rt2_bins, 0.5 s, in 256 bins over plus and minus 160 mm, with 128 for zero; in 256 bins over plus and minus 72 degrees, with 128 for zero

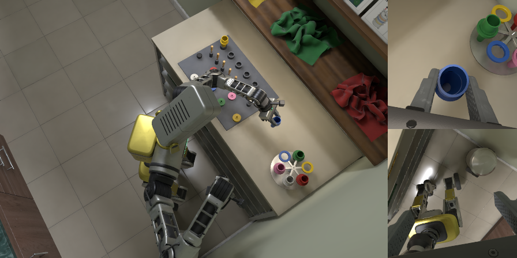R 280 -189 473, 0 0 -100, 0 -100 0, 110. L 511 301 184, 63 -13 -77, -21 -98 0, 37. Base. Camera 217 -345 1666, -7 32 -95, 97 24 1

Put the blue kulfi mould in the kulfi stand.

0 128 128 128 128 128 128 0 176 60 134 128 128 108 194 128 128 128
